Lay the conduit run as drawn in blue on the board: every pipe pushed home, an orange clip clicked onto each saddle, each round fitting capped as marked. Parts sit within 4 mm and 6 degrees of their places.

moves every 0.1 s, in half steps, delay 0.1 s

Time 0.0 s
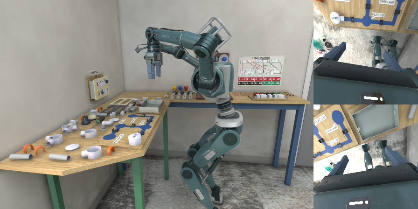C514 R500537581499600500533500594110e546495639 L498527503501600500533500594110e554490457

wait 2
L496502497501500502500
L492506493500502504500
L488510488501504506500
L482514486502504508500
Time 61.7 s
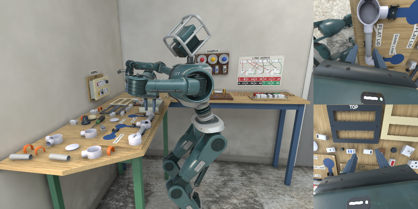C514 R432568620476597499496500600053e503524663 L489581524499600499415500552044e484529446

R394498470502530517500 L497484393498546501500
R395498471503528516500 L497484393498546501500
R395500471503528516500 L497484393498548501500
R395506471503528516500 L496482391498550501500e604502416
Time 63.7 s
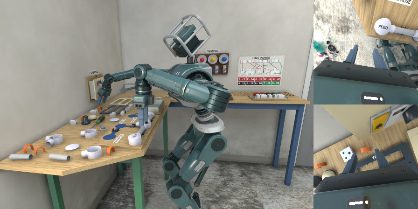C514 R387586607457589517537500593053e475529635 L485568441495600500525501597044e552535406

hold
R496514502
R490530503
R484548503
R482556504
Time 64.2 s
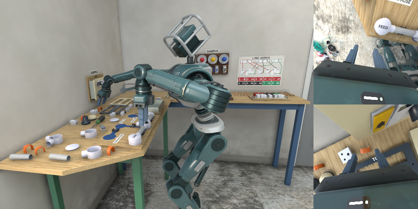C514 R385592607457589517537500593053e474532634 L485568441495600500525501597044e552535406

R486550503
R492532502
R496514500
hold
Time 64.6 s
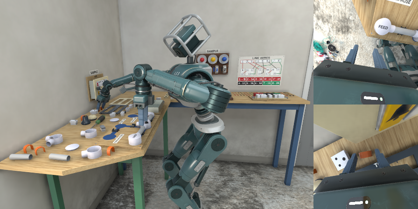C514 R383600608457589517537500593053e473536631 L485568441495600500525501597044e552535406

R500500500
R500500500502500499460
R501500502502500499460
R500500500500500500460
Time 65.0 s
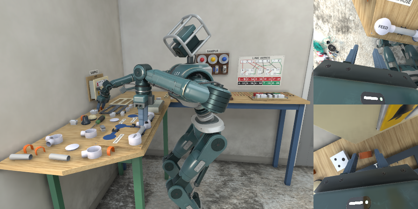C514 R383600608457589517537500593041e473536631 L485568441495600500525501597044e552535406

R500498500500500500460
hold
hold
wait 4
R504484500
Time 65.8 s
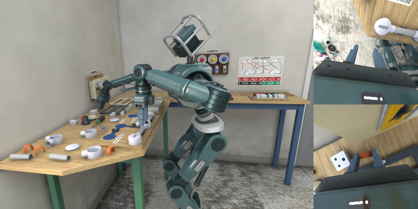C514 R383599608457589517537500593036e473536631 L485568441495600500525501597044e552535406

R513464498
R524436495
R539418492
R559420489
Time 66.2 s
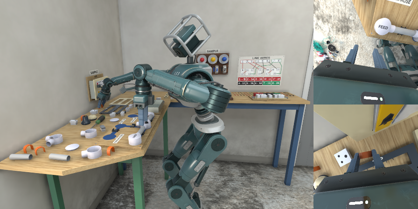C514 R387589607457589517537500593036e476530636 L485568441495600500525501597044e552535406

R575436481
R581454460501504497500
R575468439501508497500
R561482419500512500500
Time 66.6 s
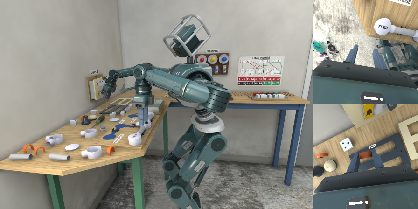C514 R403577601458589518538499592036e480523642 L485568441495600500525501597044e552535406

R547492406500514500500e475480454
R539498397499514498500e467482436
R534500397499514498500e465488428
R532502397500514500500e467494423
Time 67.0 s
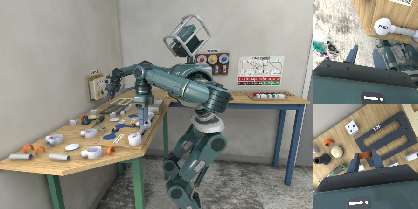C514 R413575581460589522547499588036e474520630 L485568441495600500525501597044e552535406

R534502397500516500500e470494417
R534502397500516500500
R533500399498514501500
R531500405497514499500
